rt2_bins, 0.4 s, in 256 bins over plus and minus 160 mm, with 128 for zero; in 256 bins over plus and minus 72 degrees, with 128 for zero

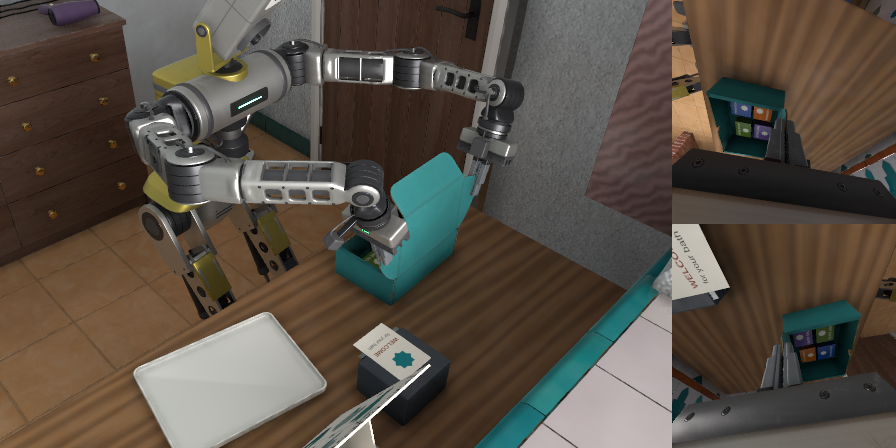R 577 -134 156, 4 34 -94, -100 8 -2, 2. L 596 173 155, 0 -35 -94, 100 -5 2, 2. Base. Camera 1043 -920 928, -47 64 -61, 79 61 3

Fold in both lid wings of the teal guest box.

0 113 134 128 128 128 83 255 112 124 128 127 128 173 255 128 128 128
